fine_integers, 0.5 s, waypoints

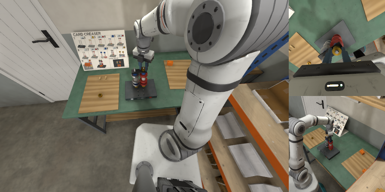R 466 205 217, 0 0 -100, -33 -94 0, 29. Base. Camera -8 156 646, 53 5 -85, 9 -100 0
46598,20497,21694,30962,-5258,-74,2946,0,0,0

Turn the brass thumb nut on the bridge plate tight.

46610,20515,21657,24325,-19756,13,140,-13,6,4
